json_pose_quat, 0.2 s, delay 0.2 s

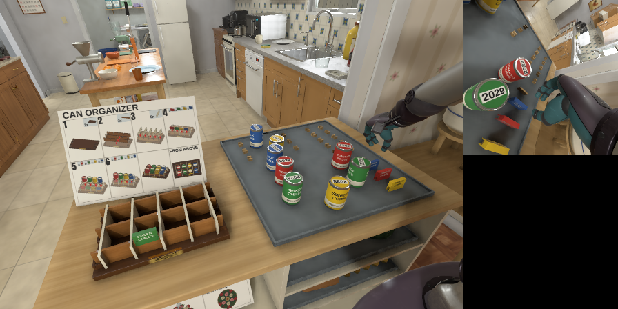R 490 -234 116, 0 -34 -94, 100 0 0, 25, tips 15 27 125, 24 67 126, 6 67 126, -10 40 66, -22 39 60. Base. Camera 32 382 528, 79 -22 -57, -30 -95 -5
{"arm": {"position": [0.490, -0.234, 0.116], "rotation": [0.123, 0.697, 0.696, -0.122], "gripper": 0.025, "thumb": [0.015, 0.027, 0.125], "index": [0.024, 0.067, 0.126], "middle": [0.006, 0.067, 0.126], "ring": [-0.010, 0.040, 0.066], "little": [-0.022, 0.039, 0.060]}, "base": [0.000, 0.000, 0.000]}

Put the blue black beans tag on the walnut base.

{"arm": {"position": [0.491, -0.234, 0.074], "thumb": [0.015, 0.026, 0.125], "middle": [0.006, 0.066, 0.126], "ring": [-0.010, 0.040, 0.065], "little": [-0.021, 0.039, 0.060]}}
